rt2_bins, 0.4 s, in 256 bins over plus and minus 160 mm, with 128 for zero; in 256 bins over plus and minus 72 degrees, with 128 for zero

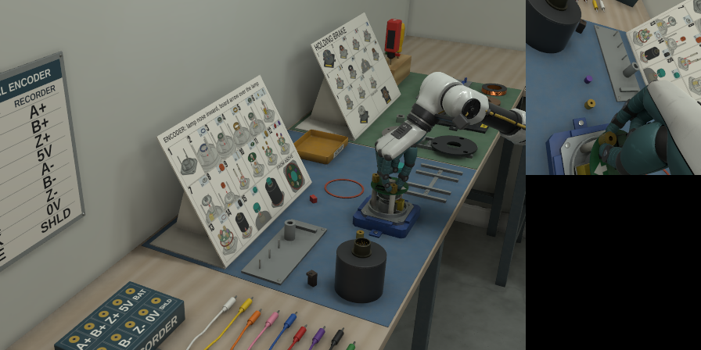R 518 -324 110, 0 0 -100, 100 0 0, 2, tips 14 35 124, 16 61 125, 6 44 67, -10 40 59, -21 40 53. Base. Camera 1257 755 797, -33 -82 -46, -93 37 0

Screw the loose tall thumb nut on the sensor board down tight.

0 128 128 128 128 128 42 255 129 128 128 128 128 128 128 128 125 128 129 127 128 129 127 128 128 128
